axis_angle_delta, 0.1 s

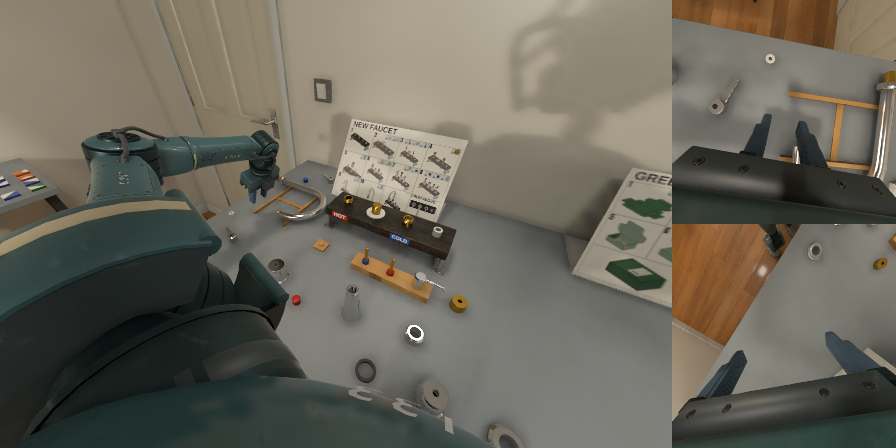R 418 -308 394, 0 1 -100, 42 91 1, 110. L 338 712 107, -8 40 -91, 98 19 0, 35. Base. Head 47 40. Camera 87 62 532, 52 56 -64, 73 -68 0

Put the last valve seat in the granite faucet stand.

right position: 0.0 0.0 0.0
left position: -2.9 4.7 -1.3; rotation: 0.59 0.07 -0.80 5.0
base: 0.0 0.0 0.0
head: -0.2 0.0
